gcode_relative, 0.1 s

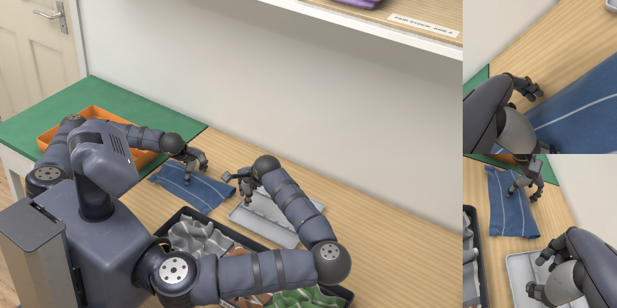R 488 -107 143, 0 0 -100, 60 80 0, 14, tips 15 26 125, 15 67 125, 6 43 74, -10 40 66, -21 39 59. L 574 160 22, 0 0 -100, -99 -10 0, 78, tips 15 -1 125, 24 -93 126, 6 -93 125, -10 -40 66, -22 -39 60. Camera -437 -707 1183, 64 45 -62, 61 -79 5

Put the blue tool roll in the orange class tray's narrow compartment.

T1 G91 G1 X0.0 Y0.0 Z0.0 A0.0 B0.0 C0.0 S14.6
T2 G91 G1 X0.0 Y0.0 Z0.0 A0.0 B0.0 C0.0 S77.8
